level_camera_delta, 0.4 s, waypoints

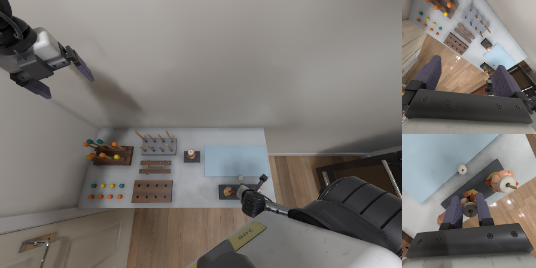R 223 767 5, 16 94 30, 88 0 -47, 27. L -333 288 251, 0 100 0, 86 0 50, 94. Base. Head -30 69. Camera 925, 0 93 36, 100 0 0

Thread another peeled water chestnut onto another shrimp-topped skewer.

R500508499500500500515 L500500500 B500500500
